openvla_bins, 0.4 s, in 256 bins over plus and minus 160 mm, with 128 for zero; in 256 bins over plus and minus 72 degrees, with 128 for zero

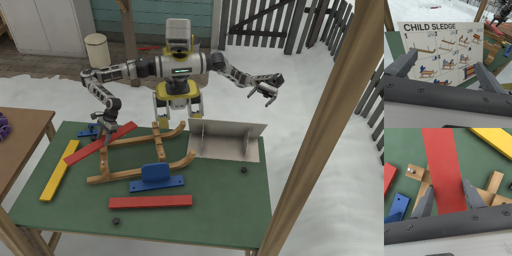R -463 62 1546, -37 86 34, -71 -50 50, 55. L 374 -158 1693, -66 63 -40, -74 -46 49, 110. Base. Camera 1318, 2 -72 -69

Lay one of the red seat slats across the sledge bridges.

176 98 160 128 149 148 105 128 128 128 128 128 128 255 128 128 128
